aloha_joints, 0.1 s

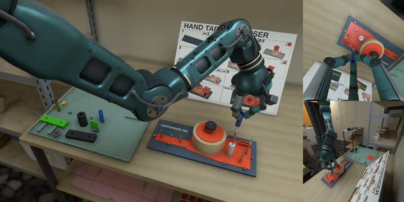R joints 36 36 78 -32 -88 -131, 468 -354 148, 0 0 -100, 2 100 0, 9, tips 0 -13 152, 10 6 153, -12 7 152. Torso joints 731. Base. Camera -103 -281 614, 73 27 -63, 33 -94 -1
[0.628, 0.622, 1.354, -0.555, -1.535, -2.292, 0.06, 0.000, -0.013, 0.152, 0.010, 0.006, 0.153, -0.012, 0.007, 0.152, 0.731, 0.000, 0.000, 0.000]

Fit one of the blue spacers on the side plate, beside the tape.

[0.625, 0.613, 1.351, -0.564, -1.524, -2.286, 0.00, 0.000, -0.005, 0.148, 0.002, -0.001, 0.147, -0.005, 0.001, 0.147, 0.731, 0.000, 0.000, 0.000]
